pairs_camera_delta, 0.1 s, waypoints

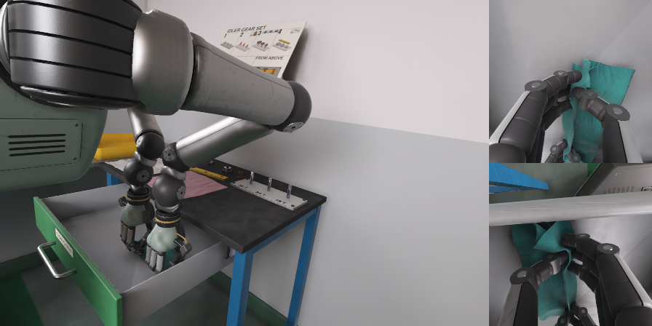R -206 286 659, -11 96 25, -63 13 -76, 1, tips 0 -13 144, 23 -2 144, 0 7 147, -23 0 145. L -318 249 752, -12 96 26, 65 -12 75, 1, tips 0 11 144, 23 5 144, 0 -7 147, -23 -1 145. Base. Camera 1153, 11 -96 -25

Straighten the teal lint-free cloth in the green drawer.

R: position x=+3 y=-24 z=-6 rotation rx=+0.4 ry=+0.2 rz=-0.1 grip=-1 thumb thumb_x=+0 thumb_y=+12 thumb_z=-5 index index_x=+0 index_y=-1 index_z=-1 middle middle_x=+0 middle_y=-10 middle_z=-4 ring ring_x=+0 ring_y=-4 ring_z=-2 | L: position x=+3 y=-24 z=-6 rotation rx=-0.4 ry=-0.2 rz=+0.4 grip=-1 thumb thumb_x=+0 thumb_y=-12 thumb_z=-5 index index_x=+0 index_y=+1 index_z=+0 middle middle_x=+0 middle_y=+10 middle_z=-4 ring ring_x=+0 ring_y=+3 ring_z=-1 | base forward=+0 left=+0 turn_left=+0.0
